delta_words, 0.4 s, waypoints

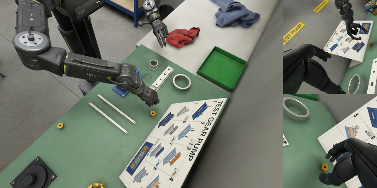R 56 599 287, -1 100 0, 97 1 -24, 34, tips 13 16 104, 20 63 105, 5 63 105, -8 34 56, -18 33 50. L 127 524 574, 42 72 -55, 0 61 79, 80, tips 13 7 104, 20 -85 106, 5 -86 105, -9 -34 55, -19 -34 49. Base. Camera 690, 4 88 47, 100 -4 0

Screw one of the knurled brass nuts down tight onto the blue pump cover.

R right 31 down 43 near 46 ccw 7 tipright 1 open 2t500499500i500501500m500500500r500500500l500500500 L right 0 close 1t500501500i500501500m500500500r500500500l500500500 B500500500
